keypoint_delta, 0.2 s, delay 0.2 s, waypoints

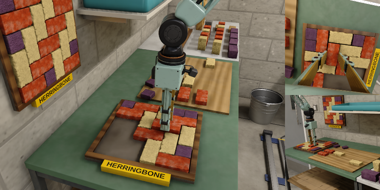R 95 554 736, 0 100 0, -28 0 -96, 51. Base. Camera 622, 0 52 85, 100 -1 0

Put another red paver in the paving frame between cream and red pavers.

R499508499497499490503499510 B500500500
